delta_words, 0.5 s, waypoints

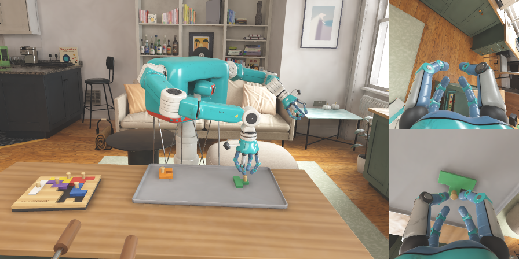R 207 471 1099, 0 100 0, 47 0 88, 29, tips 0 -21 123, 21 0 123, 0 22 123, -21 0 123. L 572 356 1570, 64 65 -41, 61 -76 -23, 30, tips 0 22 123, 22 0 123, 0 -21 123, -21 0 123. Base. Camera 533, 0 27 96, 100 -2 0

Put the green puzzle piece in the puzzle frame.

R left 1 down 25 near 1 close 3t500503500i497500500m500497500r503500500 L right 0i500500500m500500500r500500500 B500500500
